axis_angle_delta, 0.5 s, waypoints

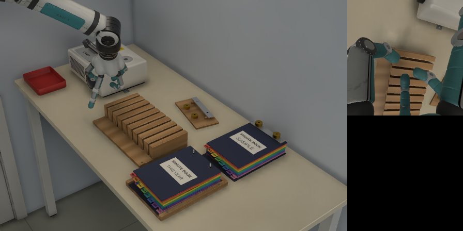R 718 -193 905, 15 36 -92, 73 -67 -14, 32, tips 0 -28 133, 112 -36 130, 13 18 131, -13 17 131, -112 -36 130. Base. Camera -52 -1415 1756, 54 62 -57, 76 -65 1

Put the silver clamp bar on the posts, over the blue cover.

position: 2.0 1.3 1.0; rotation: -0.64 0.10 0.76 30.8; gripper: 3.2; thumb: 0.0 0.3 -0.1; index: 0.1 -0.1 -0.1; middle: 0.0 0.1 0.1; ring: -0.1 0.1 0.1; little: 0.0 0.0 -0.1
base: 0.0 0.0 0.0
